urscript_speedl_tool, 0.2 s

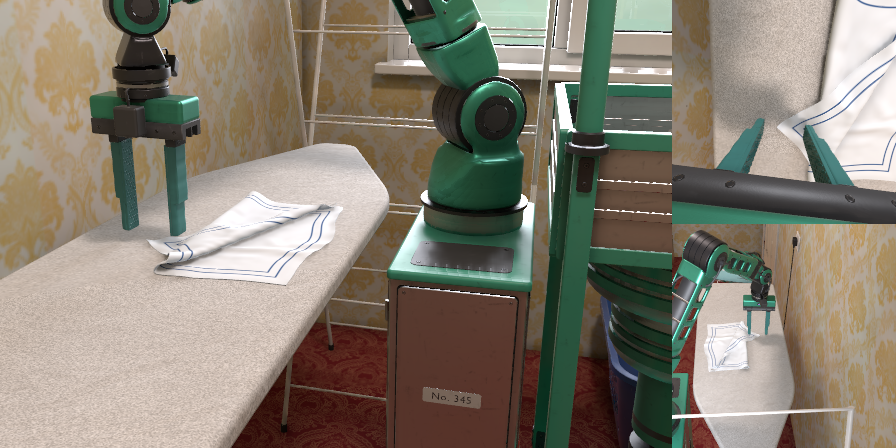R -238 302 897, 0 100 1, 95 0 -31, 60. Camera 1171, 0 32 95, 100 0 0

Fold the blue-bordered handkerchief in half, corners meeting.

speedl(in_tool([-0.002, -0.012, 0.055, -0.01, 0.01, -0.04]), a=5)
rq_move(206)
